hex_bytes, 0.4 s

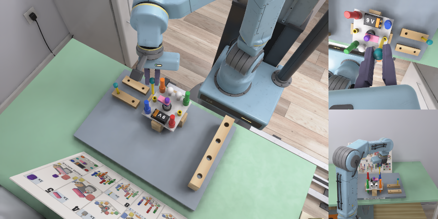R -38 607 362, -4 94 -34, -100 -1 10, 14. Camera 852, 1 91 41, 100 -1 0

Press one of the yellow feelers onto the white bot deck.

8A14719757FC81A804FE7
